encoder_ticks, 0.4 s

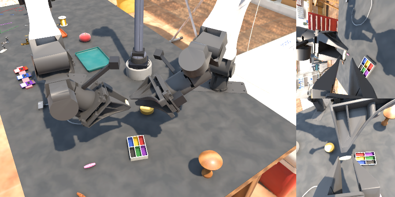R joints 27 18 102 55 45 96, 316 0 122, -26 66 -71, 92 38 1, 29. L joints 27 -10 138 0 54 66, 306 29 130, 30 -81 -50, -20 46 -86, 26. Camera 820 103 575, -76 -6 -65, -8 100 0
2355,2256,3205,2672,2561,3143,29,2350,1936,3617,2052,2662,2802,26

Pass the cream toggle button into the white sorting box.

2370,2317,3069,2772,2619,2912,26,2225,1887,3519,2394,2645,2571,26
